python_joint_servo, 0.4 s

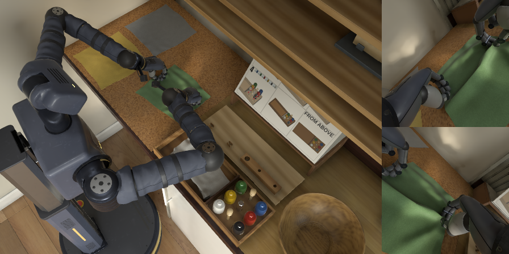R joints 89 16 -104 101 -134 66 -98, 538 45 14, 4 1 -100, 96 29 4, 0, tips 16 44 121, 23 58 124, 6 58 123, -9 40 60, -21 40 54. L joints 89 64 -107 125 37 -60 76, 505 233 13, 8 0 -100, -100 5 -8, 0, tips 16 -43 122, 23 -56 124, 6 -57 124, -10 -40 63, -21 -39 57. Torso joints 697. Base. Camera 67 -691 1332, 27 42 -87, 84 -55 0
right.servo_j([1.556, 0.288, -1.809, 1.771, -2.335, 1.156, -1.711])
right.gripper.move(0.000)
right.move_thumb(0.016, 0.044, 0.121)
right.move_index(0.023, 0.058, 0.124)
right.move_middle(0.006, 0.058, 0.123)
right.move_ring(-0.009, 0.040, 0.060)
right.move_little(-0.021, 0.040, 0.054)
left.servo_j([1.552, 1.111, -1.865, 2.184, 0.653, -1.041, 1.335])
left.gripper.move(0.000)
left.move_thumb(0.016, -0.043, 0.122)
left.move_index(0.023, -0.056, 0.124)
left.move_middle(0.006, -0.057, 0.124)
left.move_ring(-0.010, -0.040, 0.063)
left.move_little(-0.021, -0.039, 0.057)
torso.move(0.697)
base.move(0.000, 0.000, 0.000)

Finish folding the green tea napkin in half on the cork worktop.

right.servo_j([1.550, 0.287, -1.815, 1.768, -2.366, 1.150, -1.699])
right.move_thumb(0.018, 0.058, 0.115)
right.move_index(0.022, 0.049, 0.121)
right.move_middle(0.006, 0.050, 0.121)
right.move_ring(-0.010, 0.041, 0.057)
right.move_little(-0.021, 0.041, 0.051)
left.servo_j([1.544, 1.105, -1.864, 2.174, 0.635, -1.035, 1.341])
left.move_thumb(0.017, -0.057, 0.117)
left.move_index(0.022, -0.049, 0.122)
left.move_middle(0.006, -0.049, 0.121)
left.move_little(-0.021, -0.039, 0.058)
